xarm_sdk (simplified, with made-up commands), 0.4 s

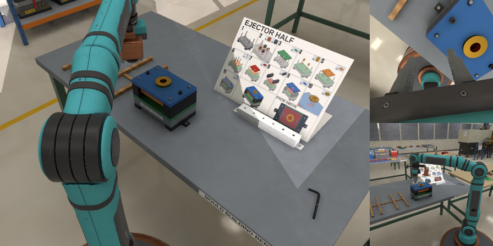R 344 470 223, 0 0 -100, 95 -30 0, 50. Base. Camera 25 -404 793, 38 62 -69, 86 -51 1
arm.set_servo_cartesian([344.3, 469.8, 223.5, 179.9, -0.1, 72.4])
arm.set_gripper_position(386)
base.move(0.0, 0.0, 0.0)

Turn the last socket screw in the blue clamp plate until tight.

arm.set_servo_cartesian([328.4, 465.2, 240.2, 180.1, 0.0, 72.4])
base.move(0.1, 0.1, 0.0)
